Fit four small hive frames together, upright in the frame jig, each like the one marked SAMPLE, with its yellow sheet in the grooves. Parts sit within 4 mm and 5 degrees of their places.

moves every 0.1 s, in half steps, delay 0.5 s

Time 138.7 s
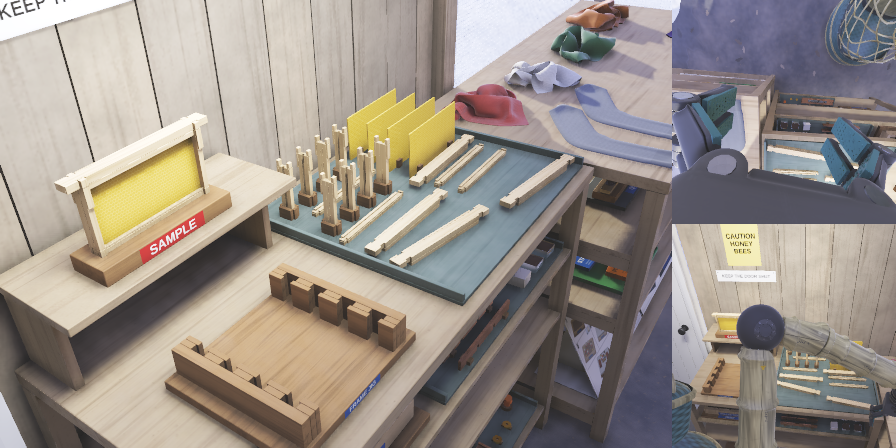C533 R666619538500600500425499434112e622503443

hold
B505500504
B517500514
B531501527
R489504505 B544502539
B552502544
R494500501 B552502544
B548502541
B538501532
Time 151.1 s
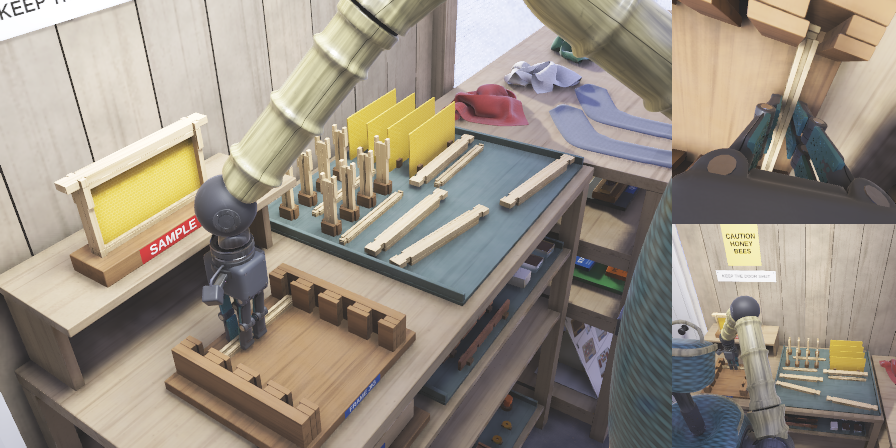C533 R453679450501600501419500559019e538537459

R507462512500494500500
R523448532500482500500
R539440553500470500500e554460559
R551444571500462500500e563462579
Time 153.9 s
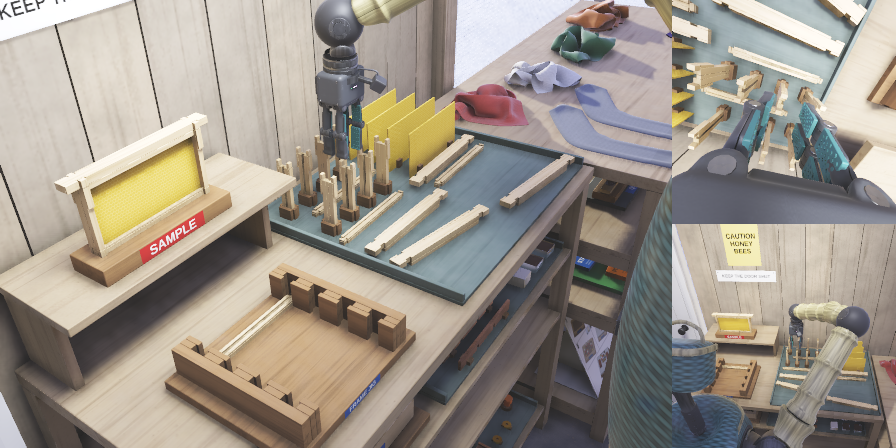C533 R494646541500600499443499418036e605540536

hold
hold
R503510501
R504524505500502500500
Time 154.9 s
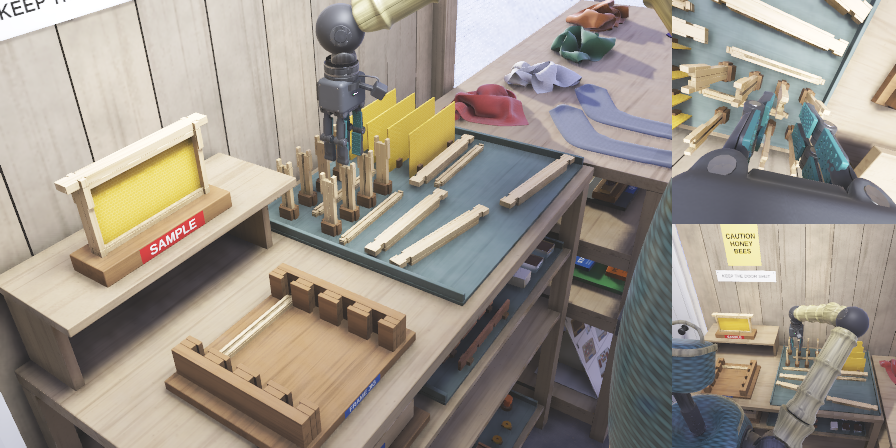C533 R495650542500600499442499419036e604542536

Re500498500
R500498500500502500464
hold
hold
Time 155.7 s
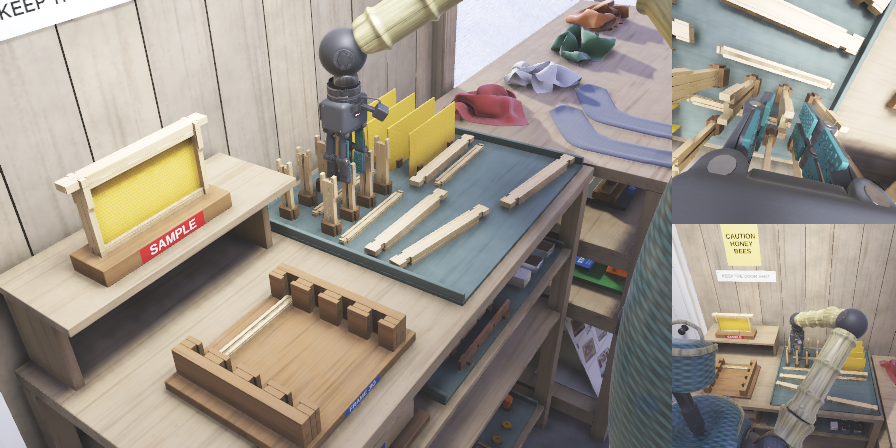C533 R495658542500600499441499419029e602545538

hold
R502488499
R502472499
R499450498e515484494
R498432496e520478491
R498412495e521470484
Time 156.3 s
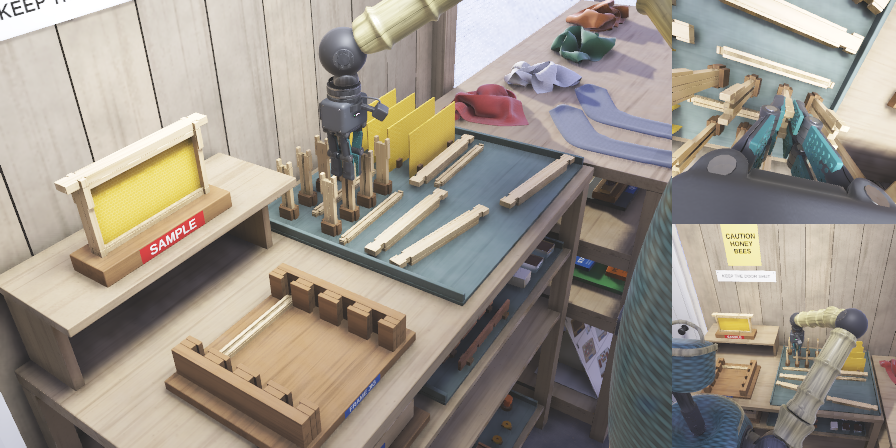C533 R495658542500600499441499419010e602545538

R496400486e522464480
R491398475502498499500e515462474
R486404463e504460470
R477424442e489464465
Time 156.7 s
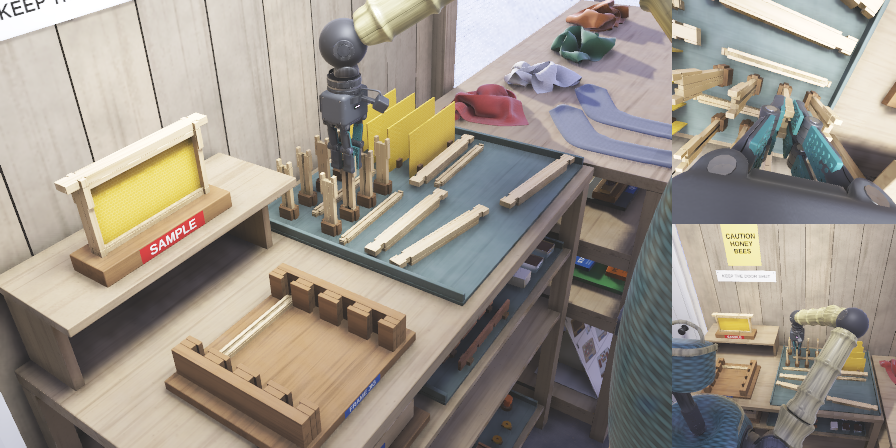C533 R495651542499600499441499419010e605541536

R471448423e477468462
R466478408e464474463
R463496402e457478462
R462506399e453482462
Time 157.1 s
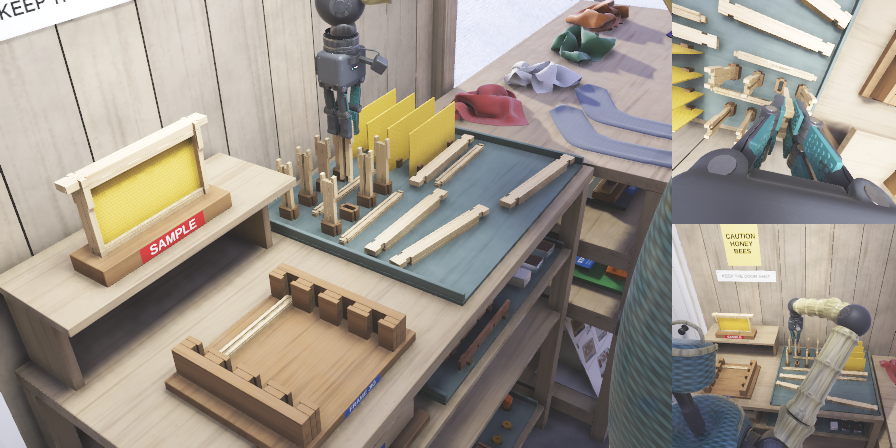C533 R494630538499600500441499419010e608533531

R464508398500500500500e450486461
R464510398e449486459
R463512401e448490457
R463518401e446492456
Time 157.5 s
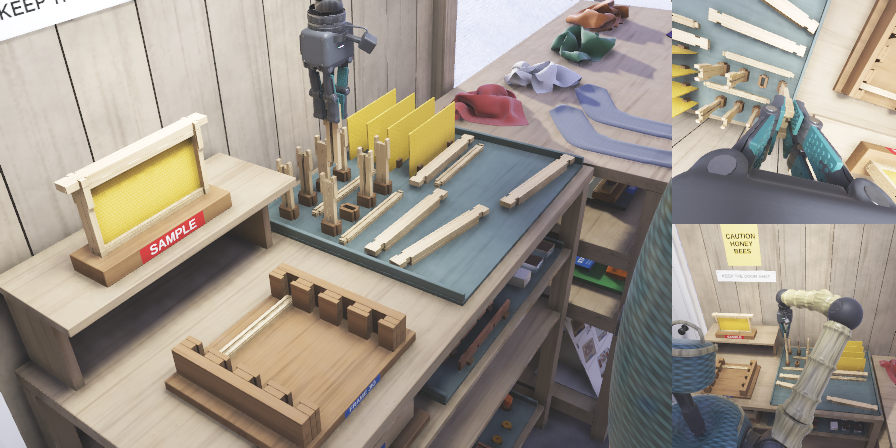C533 R488620521500600500441500419009e601527522

R464524404500500500500e444496457
R467536410e442502458
R471548419e443508464
R481554447e456514480
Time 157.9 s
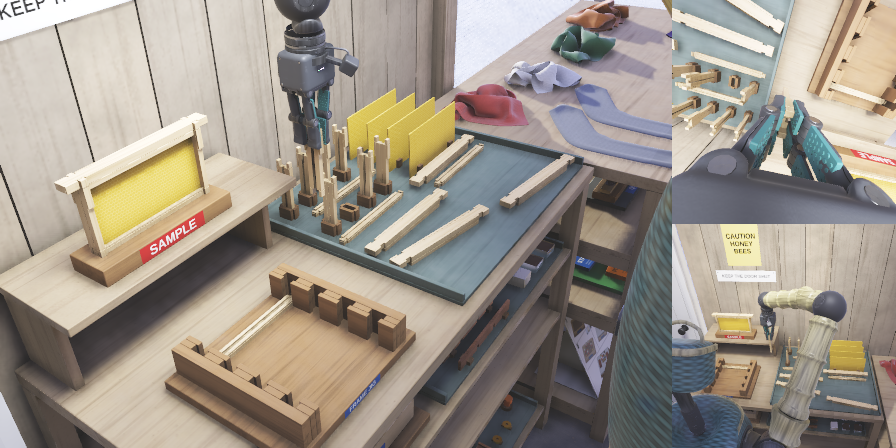C533 R479622499500600501441501419009e590523513

R492552477e471516493
R500542496e484514503
R502526499e491510504
R500514500500500500500
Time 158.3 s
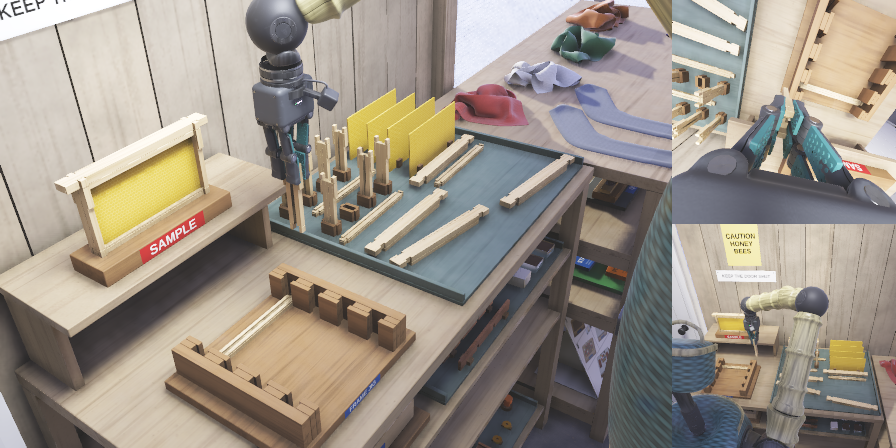C533 R472629479500600502441502419009e578523503

R500506500
hold
hold
R499504498
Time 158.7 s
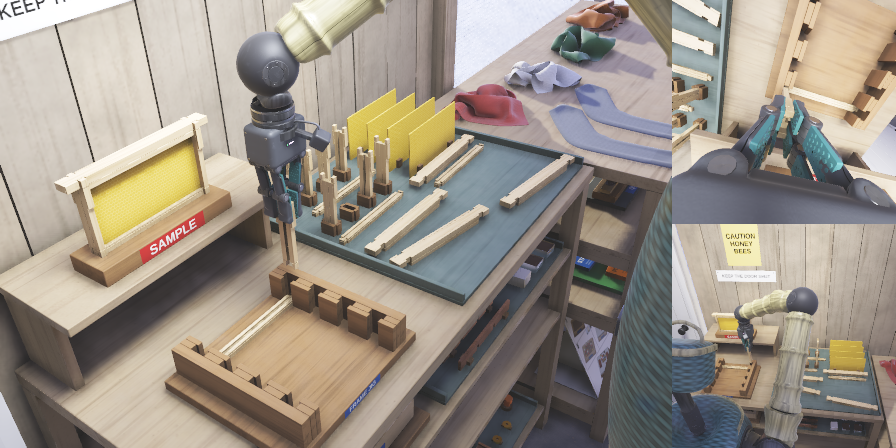C533 R470639474500600501441501419009e573526503

R497508497
R497508497
R497506499
R499510498
R500514500
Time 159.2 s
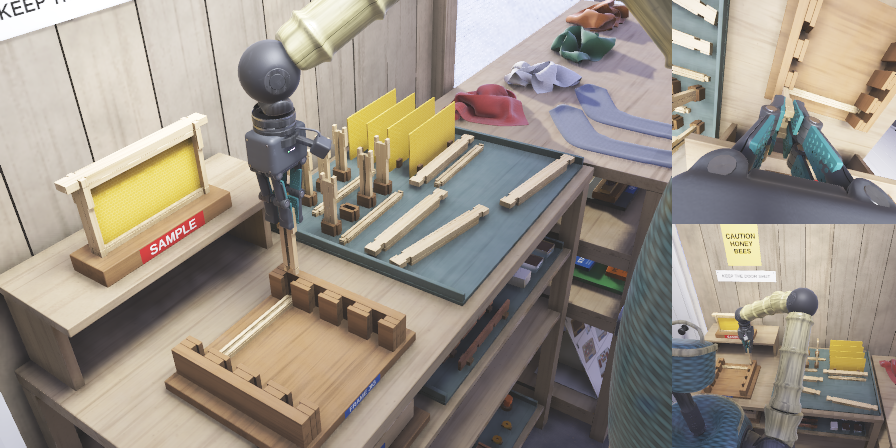C533 R470641474500600501441501419009e572527503

R500520500
R500524500
R501536497
R499544498e483518505
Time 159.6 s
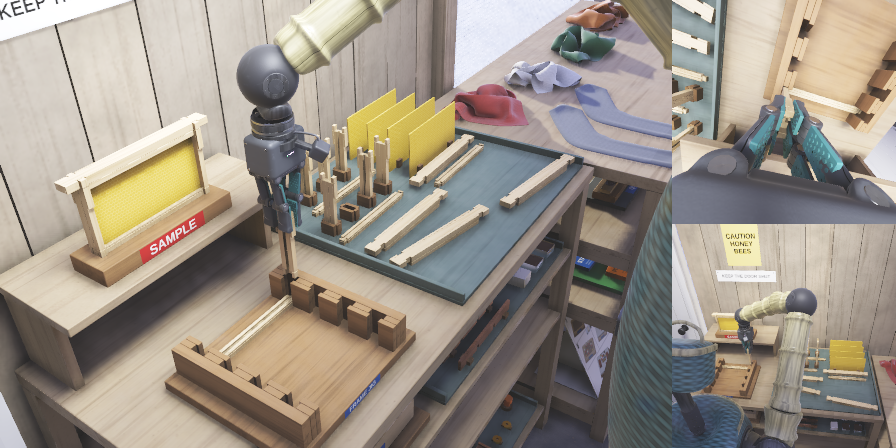C533 R470642474500600501441501419009e571527502

R500540500
R500528500
R502520499
R501516497
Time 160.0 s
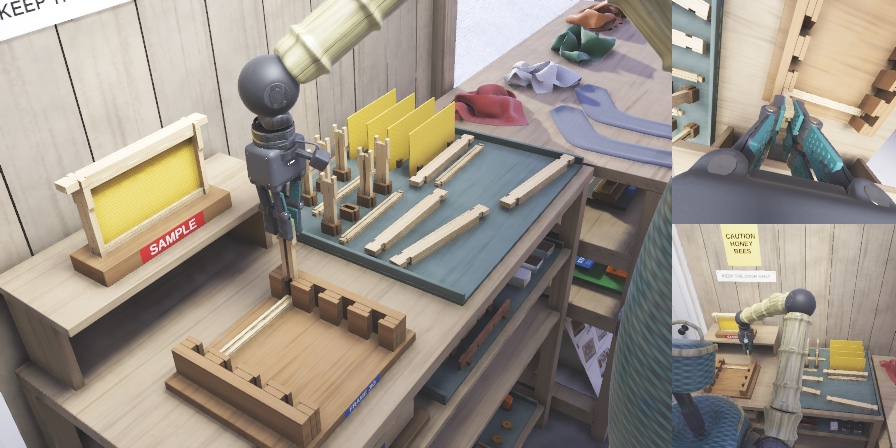C533 R470647474500600501441501419009e569529502

R500510500
hold
hold
hold
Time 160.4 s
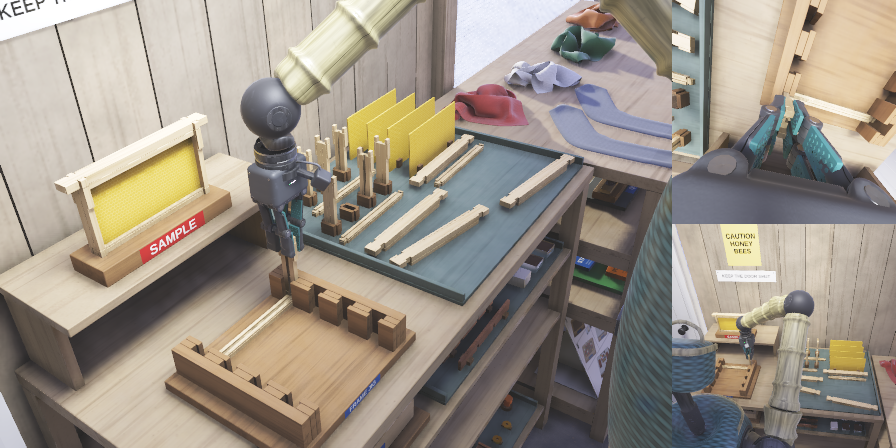C533 R470655474500600501441501419010e566532503

R499510498500500500526
hold
hold
hold
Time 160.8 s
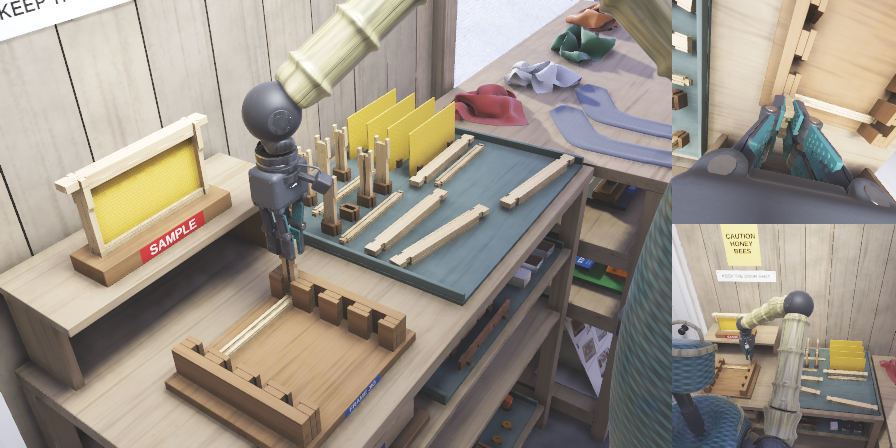C533 R470655474500600501441501419010e566532503

R502490499
R500480500
R502462505
R507440516e535480511
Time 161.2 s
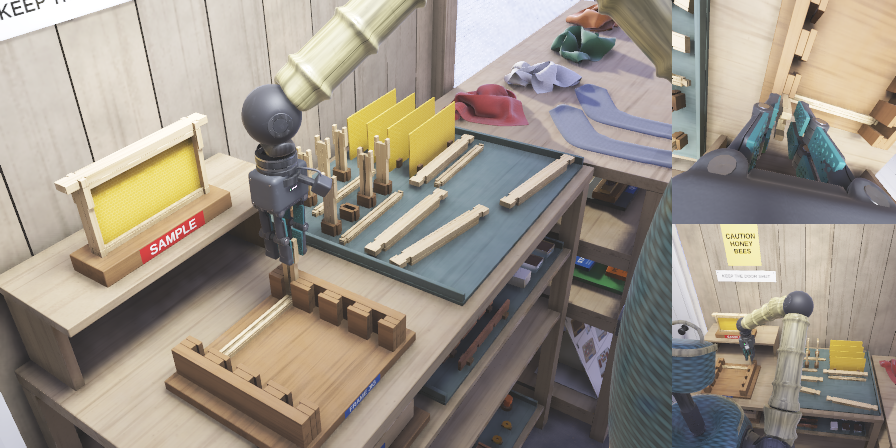C533 R469657474501600501441501419036e565533503

R519434538e548482525
R530444568e558486538
R537462589e562492547
R540482596e559502550
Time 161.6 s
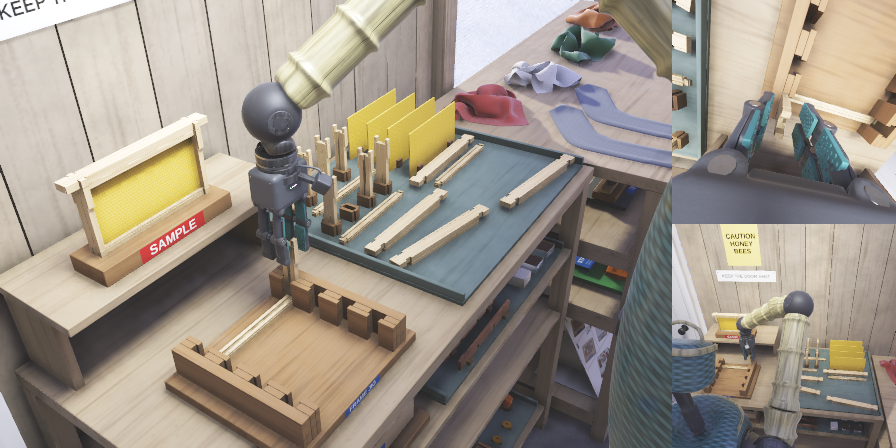C533 R470654474500600501441501419036e568531503

R544492599e559508548
R543494597e558510547
R542492600499502498500e557512545
R543492601e556512543
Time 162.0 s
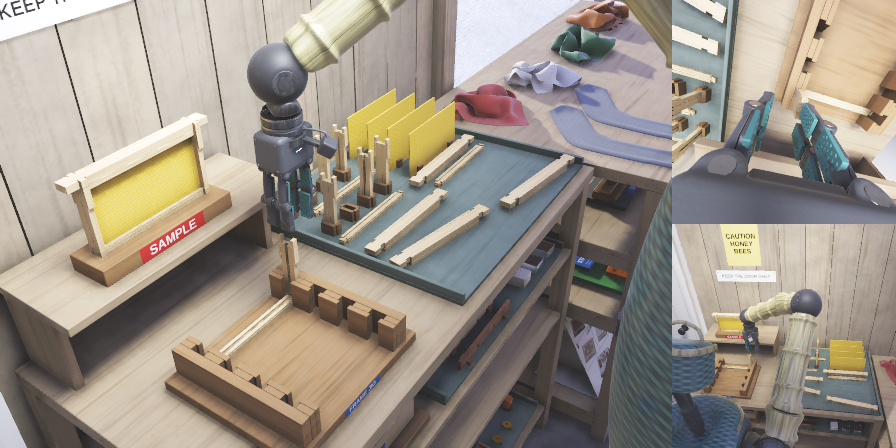C533 R474641485500600501441501419036e580527510

R543494601e555514539
R543494597e552516538
R544496599e551518536
R542498600e548518534
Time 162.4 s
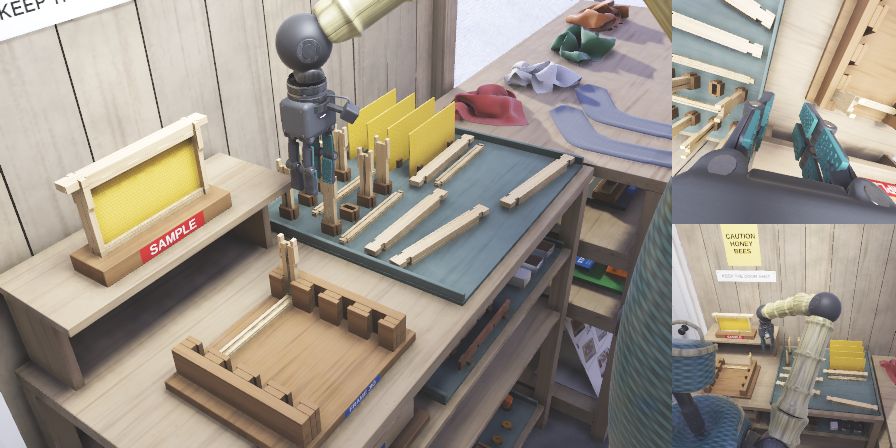C533 R483639506500600500441501419036e593530521

R541504598e545522533
R541510593e540524531
R535520579e529526526
R523532553e513522520
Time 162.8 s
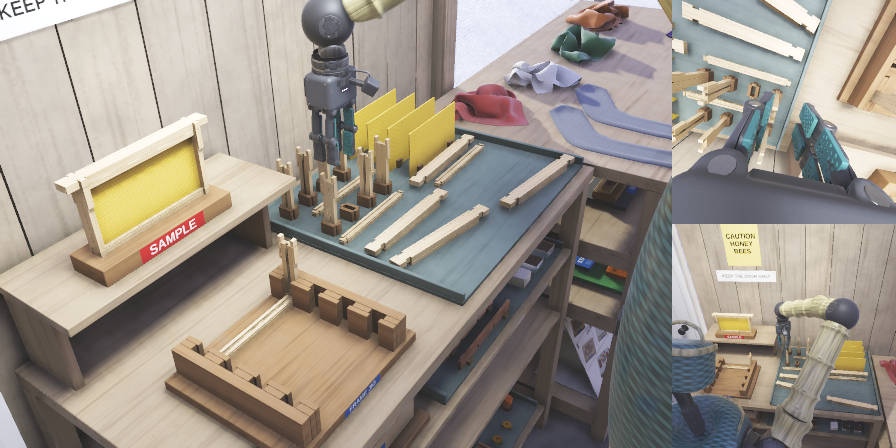C533 R493638528501600500441500419036e605533530

R510536528e499518513
R501530508e494512507
R500520500
R501510497
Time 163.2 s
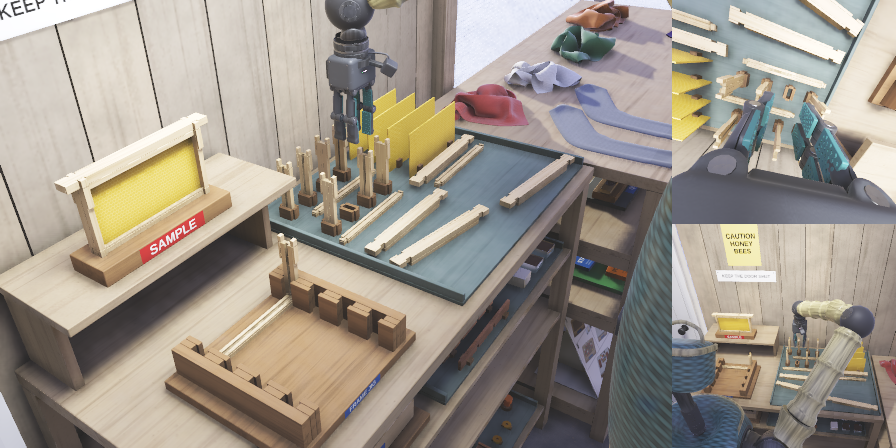C533 R502639549501600499441500419036e614539537

hold
hold
hold
hold
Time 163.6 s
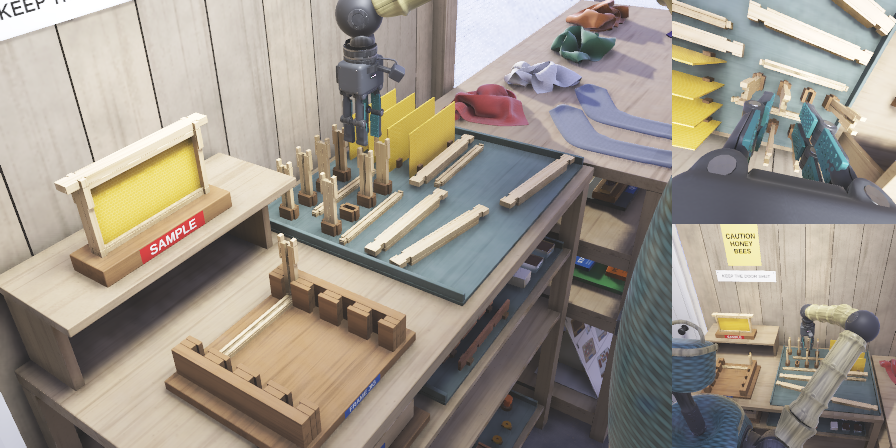C533 R504646554501600499441500419036e613542539

hold
hold
R499498498
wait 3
R500510500
R500524500
R500538500
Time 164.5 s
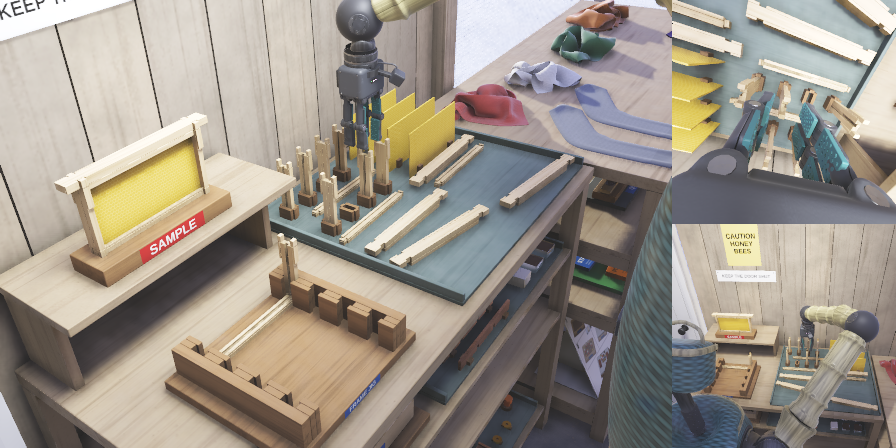C533 R504647554501600500441501419036e613542539

R500544500
R499540498e489518509
R499528498500500500500
R501514497
hold
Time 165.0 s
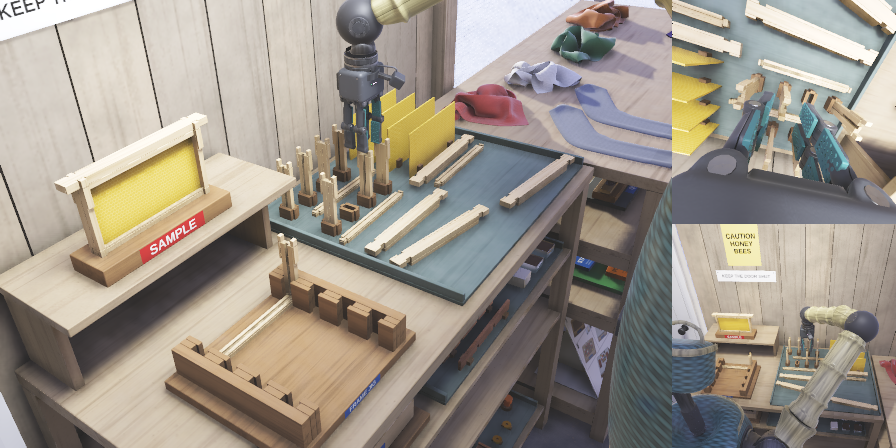C533 R504650554501600500441501419036e612543539

R499498498
R500498500500500500464
R500500500
hold
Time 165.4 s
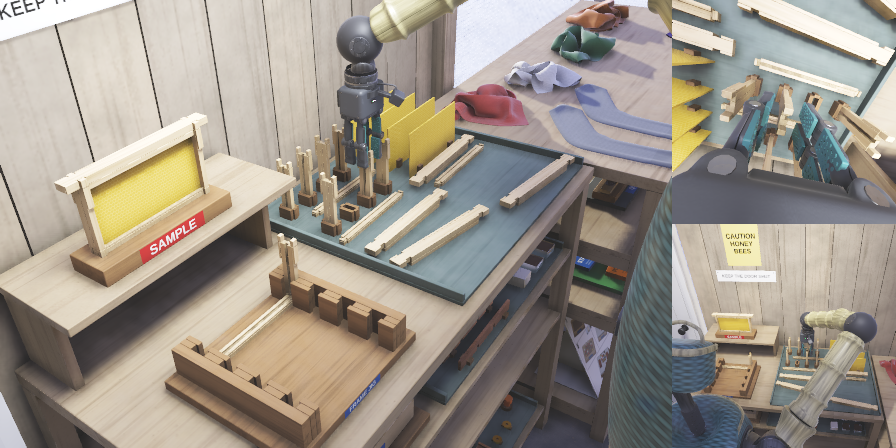C533 R504658554502600500441501419036e610546541

hold
hold
hold
R499486498
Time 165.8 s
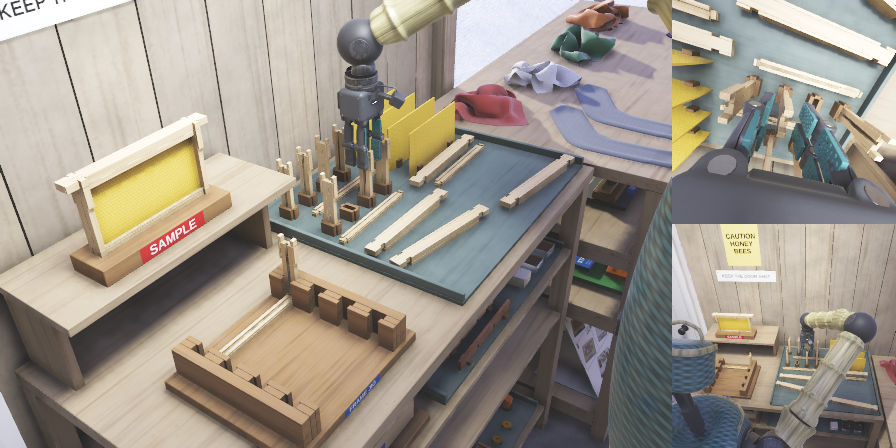C533 R504658554502600500441501419022e610546541

R499470498
R499446498
R499430494500496500500e519478489
R497424477500486500500e517478490
R492432458500474500500e512478488
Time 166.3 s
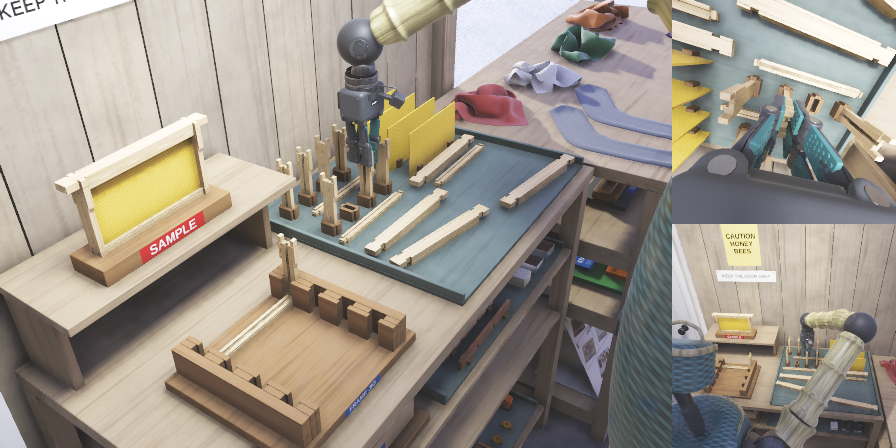C533 R504658554502600500441501419009e610545541

R485454432499458498500e500484489
R480478410499444498500e488494492
R477492399500436500500e482498493
R477494394500434500500e478500494
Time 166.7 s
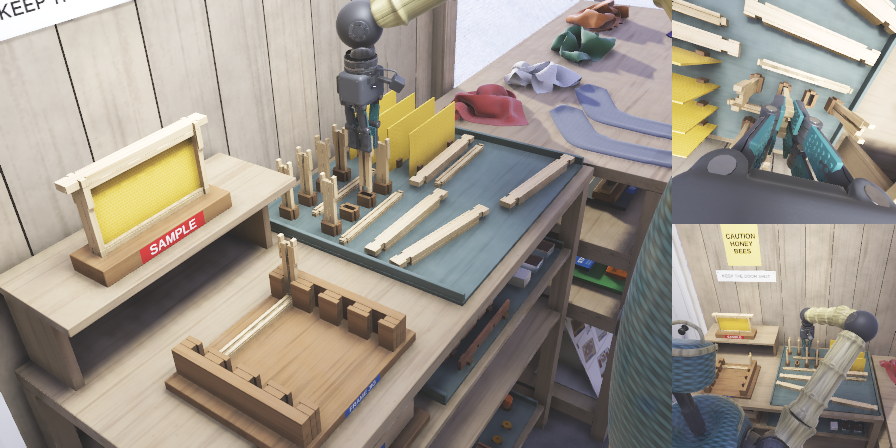C533 R504646553501600500443500418009e614540538

R479490393498432501500e475500493
R477490394498432501500e473500492
R477492392498434501500e466504491
R478492392499434498500e463504490
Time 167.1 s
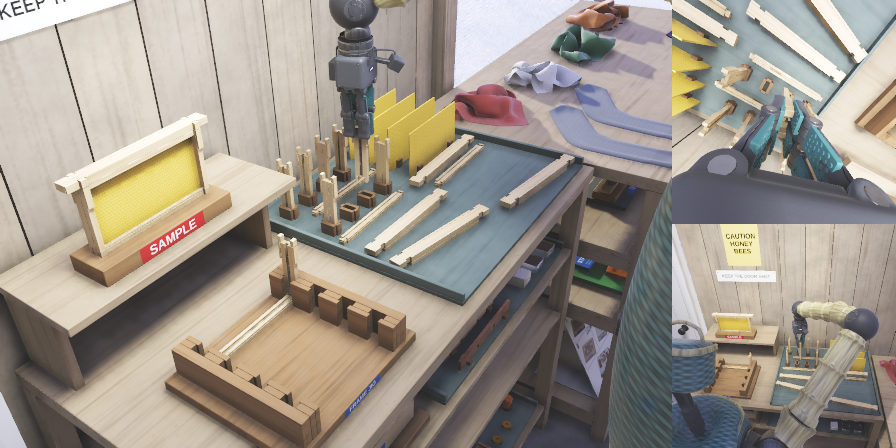C533 R501637537502600500474501403009e612538536

R478492396500432500500e460506489
R476492397498432501500e458506488
R474492396497434499500e450508485
R470492397497434499500e444510483
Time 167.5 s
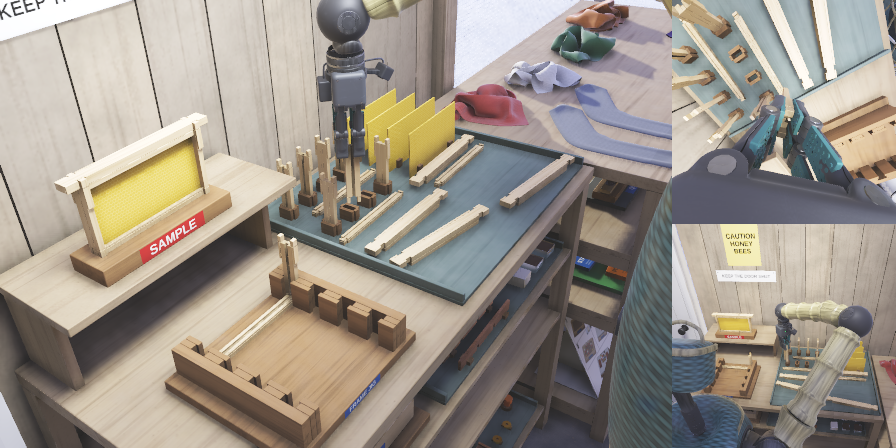C533 R496636515502600500525500403009e606538534

R465492400498434501500e441512480
R460492404498434501500e435514476
R455492408498434501500e431518473
R448492412498434501500e425522470
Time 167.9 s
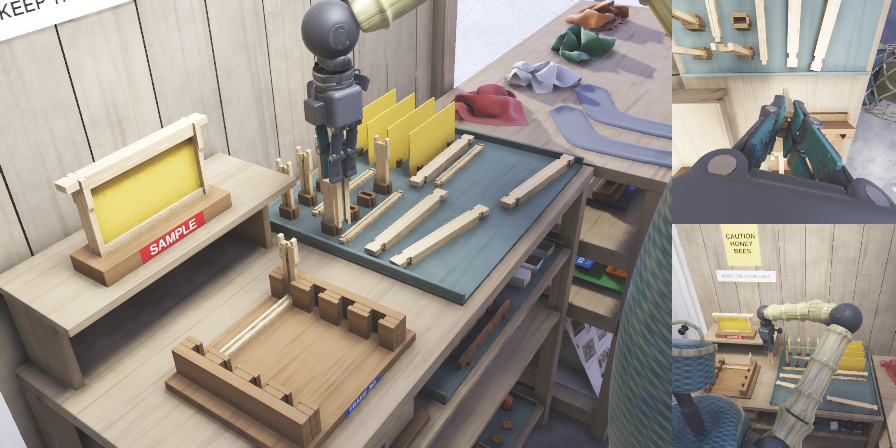C533 R491634492502600501569499428009e596539531

R440492413498432501500e421526465
R431492419499432503500e419528461
R425494424499434503500e418534458
R418494429499436503500e417536451
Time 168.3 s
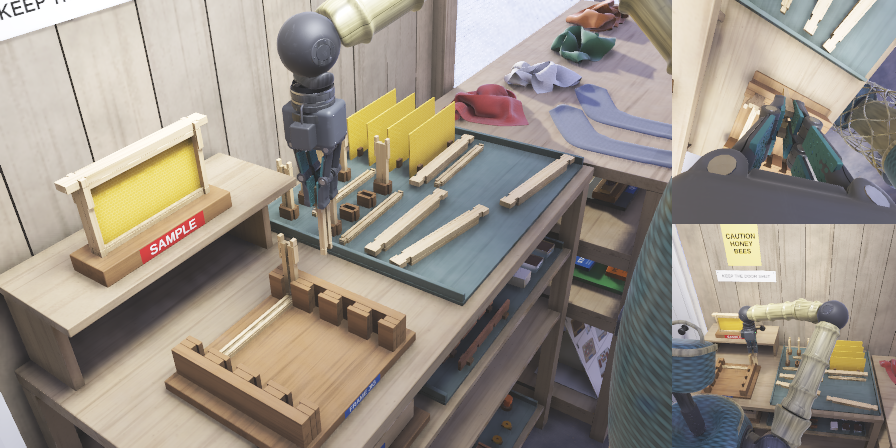C533 R483632471502600501595498470009e581541525

R413496431501436502500e417540445
R413498436501438502500e418542442
R414506439499440503500e421544441
R419516446499444503500e428544442
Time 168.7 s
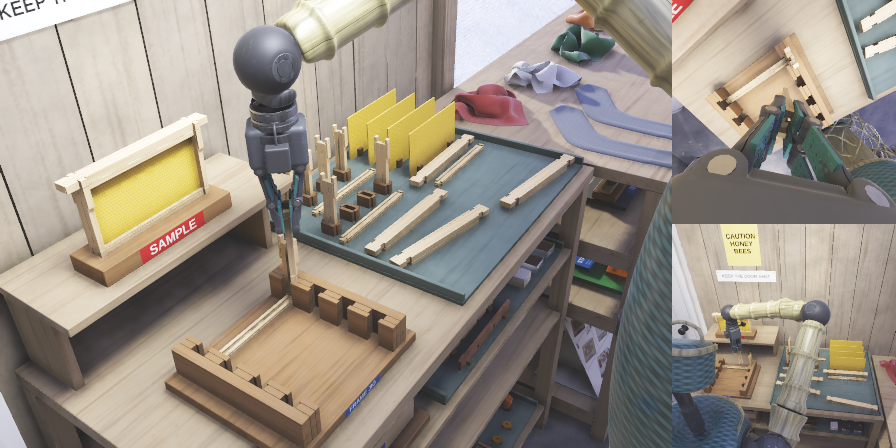C533 R469630452502600500598498520009e564548516

R444532461501462502500e449540459
R469542479501478502500e469534479
R489538494
R498528501
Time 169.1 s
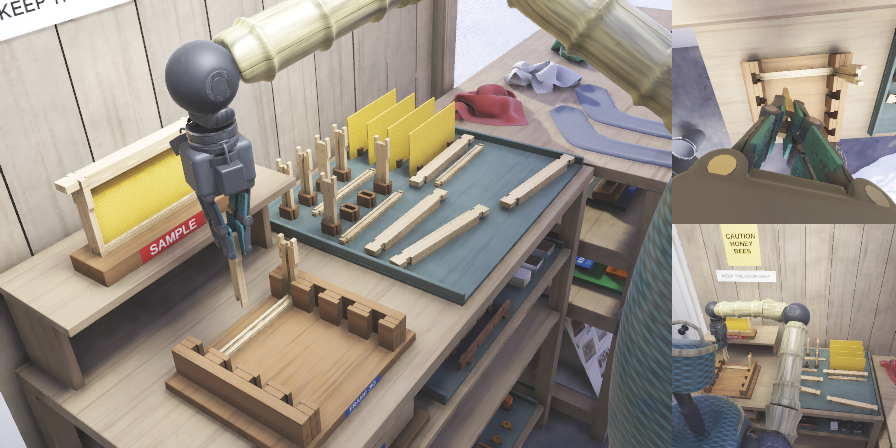C533 R451630437503600501577497563009e546557503

R500516500
R500508500
hold
hold
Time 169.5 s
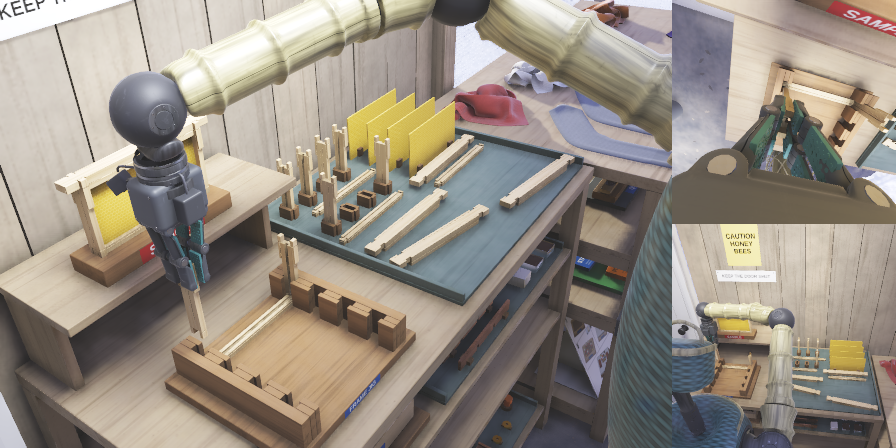C533 R440637430503600501559498581009e538564497

hold
hold
R501502502
R500506504
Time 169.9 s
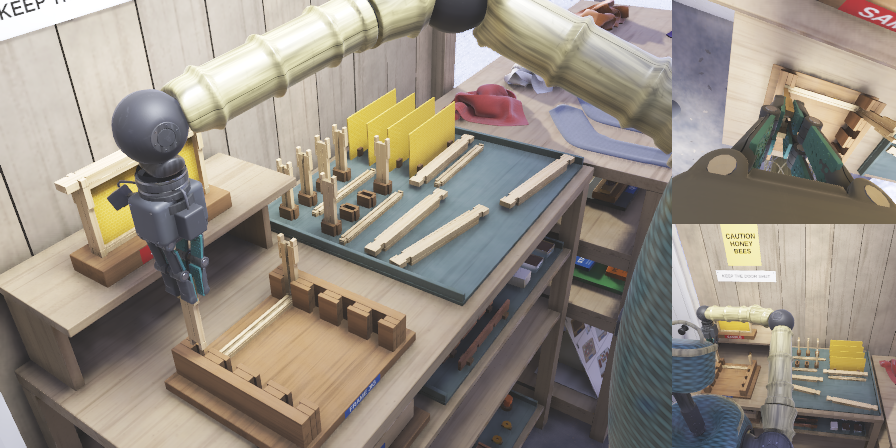C533 R440640430502600501559498581009e537565497

R500506504
R500506504
R499508503
R500512500
R500518500
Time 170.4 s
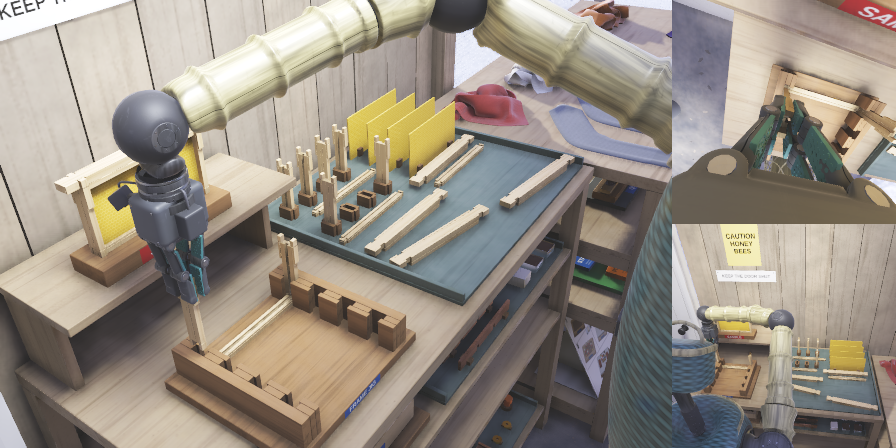C533 R440640430502600501559498581009e537565498

R500526500
R500536500e494522507
R500544500
R500540500
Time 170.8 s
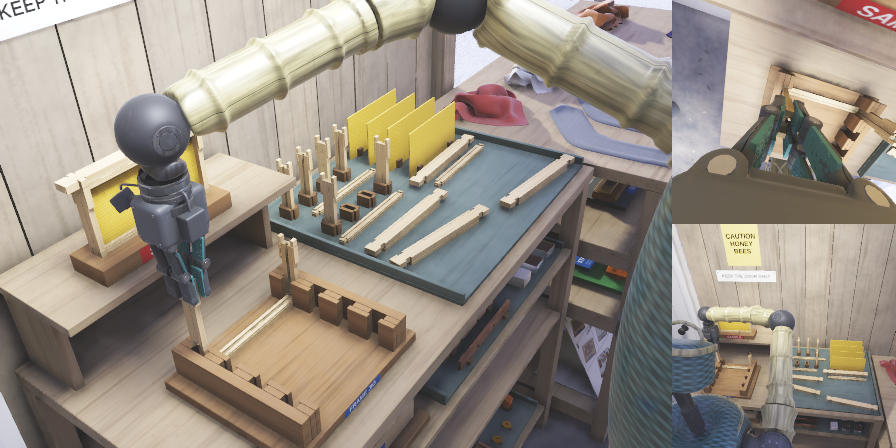C533 R440642431502600501559498581009e537566498

R502530499
R502520499
R500516500
hold
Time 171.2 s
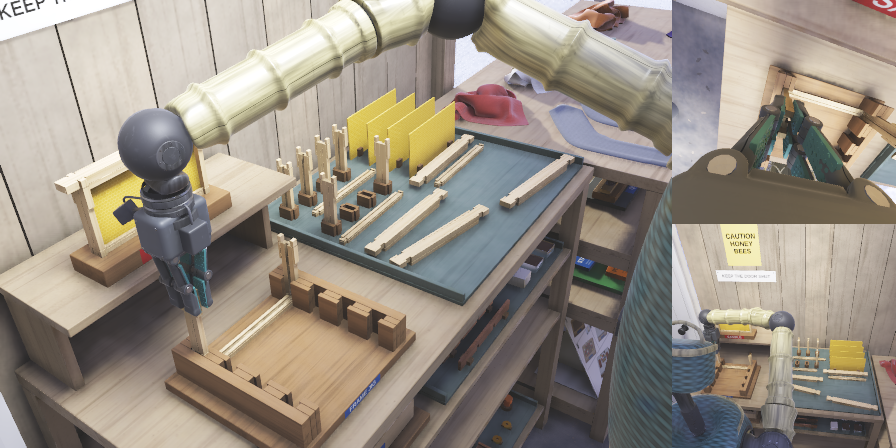C533 R440649431502600501559498581010e536570499

hold
hold
R500502500500500500515
hold
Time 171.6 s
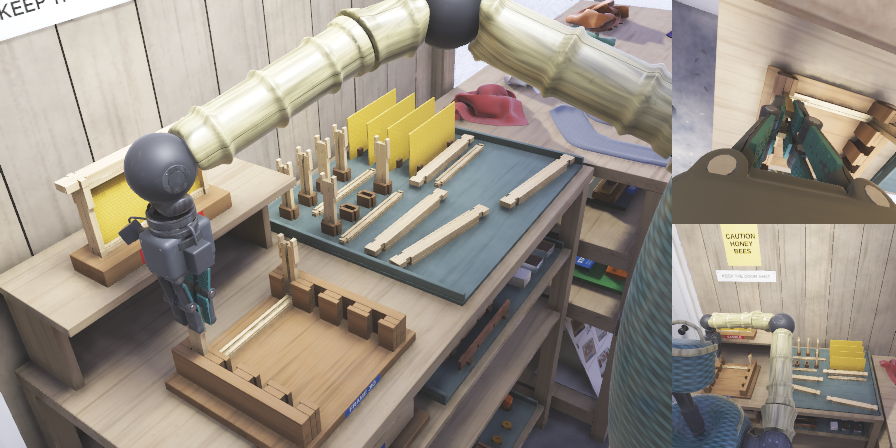C533 R440655431502600501559498581010e535572499

hold
hold
R502492499
R502480499
R503460501e508486503
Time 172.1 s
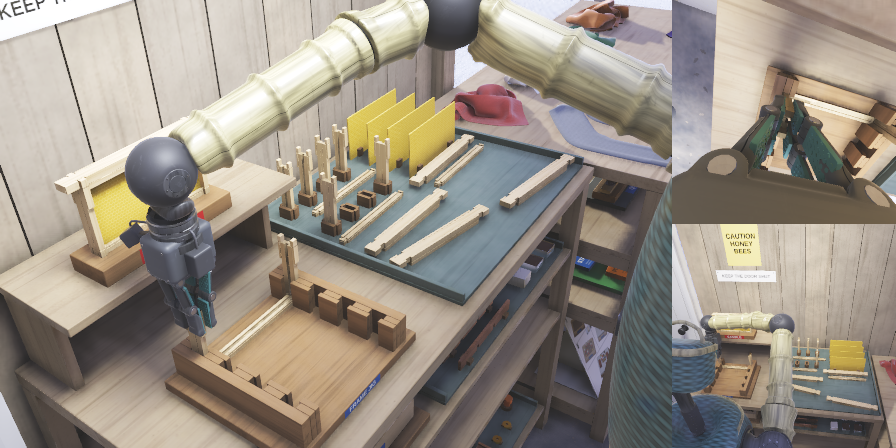C533 R440656431502600501559498581016e535572499

R503434503500502500500e512476503
R514418511500506500500e524460509
R530414524500512500500e539448520
R549428537500520500500e553448536
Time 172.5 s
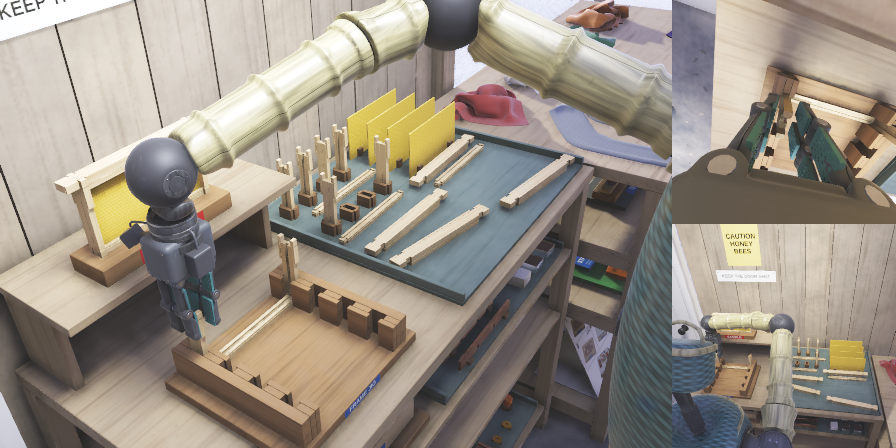C533 R440655431502600501559498581025e535571499

R567456553499528498500e563458553
R577486565499532498500e569470563
R577510571499534498500e573480566
R574522574499536498500e572486564
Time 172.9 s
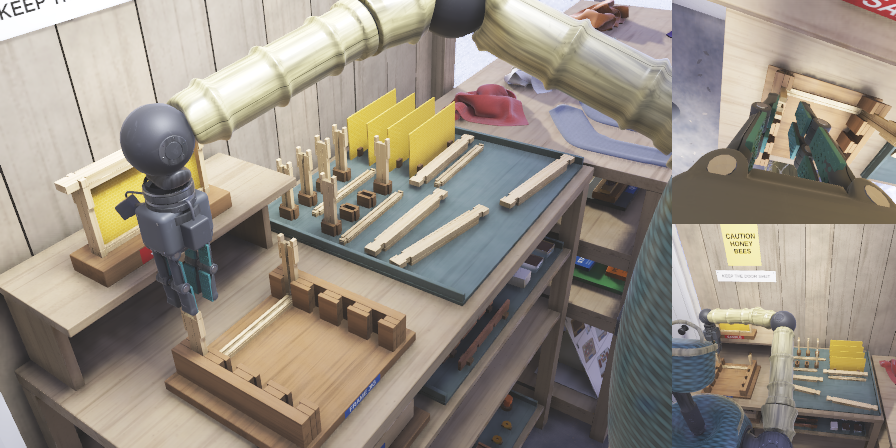C533 R442640433502600501562498579025e541563501

R570524579501538497500e571490561
R565526583501538497500e569496557
R559528585499536498500e570498554
R554526588500536500500e570500550
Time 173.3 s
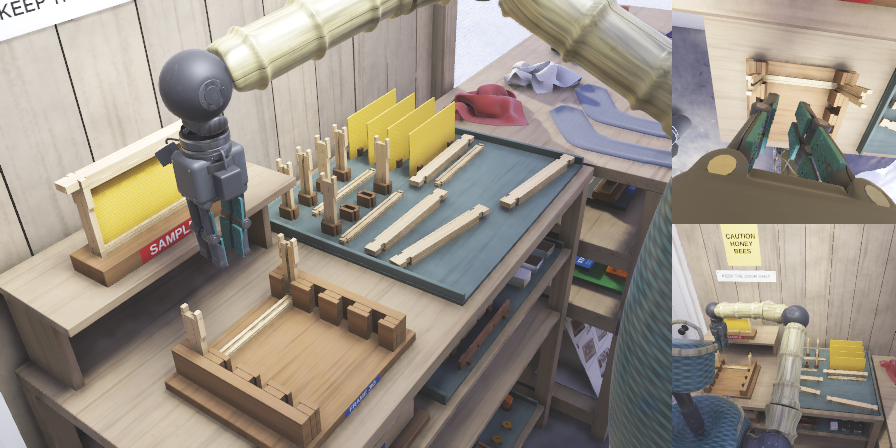C533 R456633445501600500577499564025e556556514

R553524590502536499500e569502548
R549524590501536497500e567504543
R545526592501536497500e565506539
R544526594502536499500e564508537
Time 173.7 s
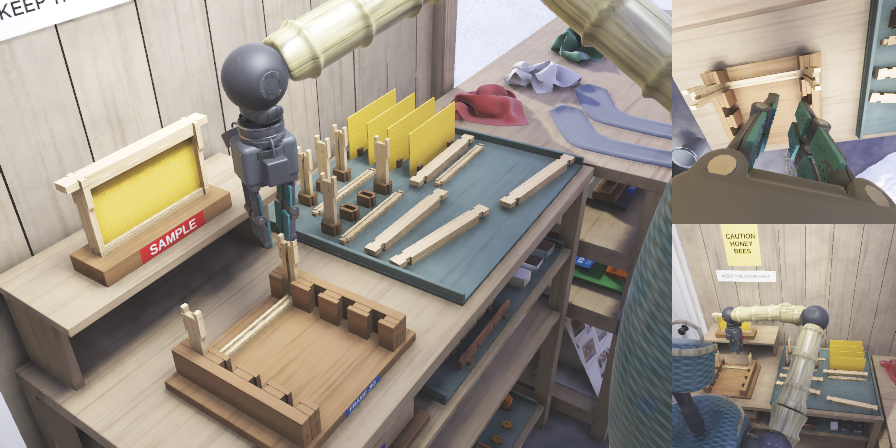C533 R471638462502600500591498541025e571554527

R544524594500536500500e566508536
R543522593500536500500e563510533
R542524595502536499500e562514532
R541526593502536499500e560514528
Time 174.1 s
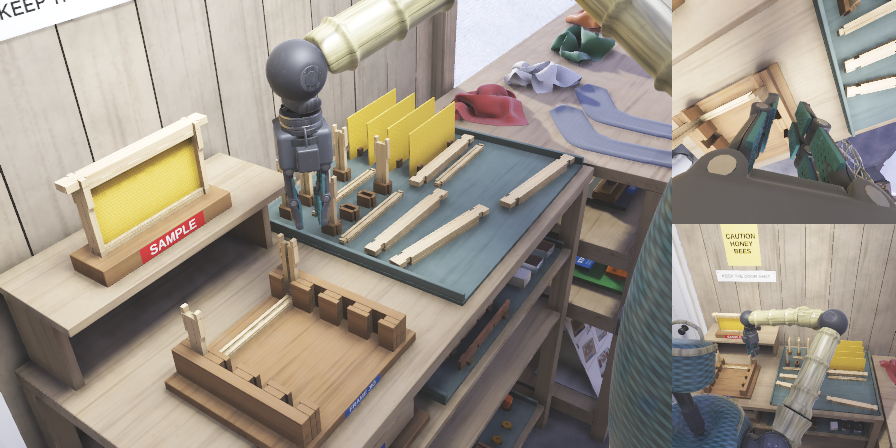C533 R482644482502600500599498514025e586555537

R541528593502536499500e557516525
R543530593502536499500e556516523
R540534591500534500500e552520523
R538542586500532500500e545526522
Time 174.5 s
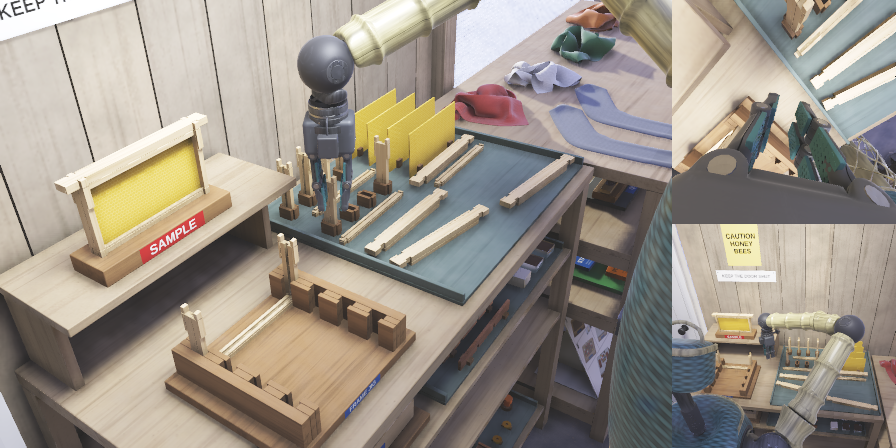C533 R492649503501600500599499487025e601558545

R536552581502530499500e537526519
R527558562502524499500e522526514
R515556535502514499500e507524510
R506548515502506499500
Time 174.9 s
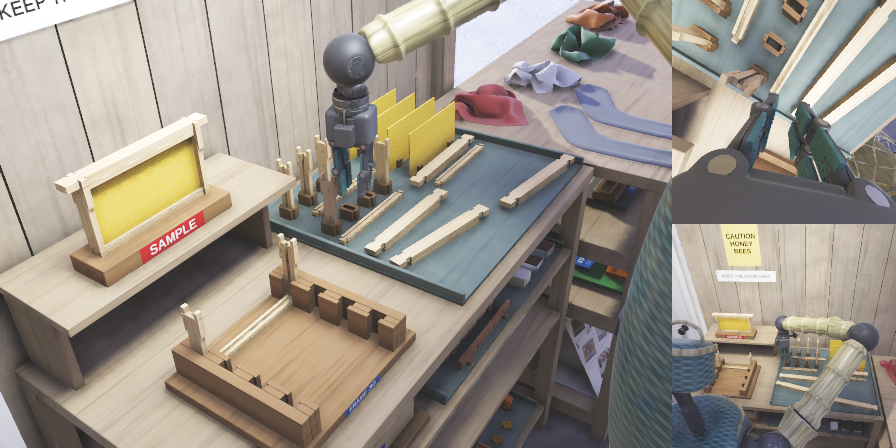C533 R501656523502600500592498461025e613562551

R502534504
R499520498
R499510498
hold
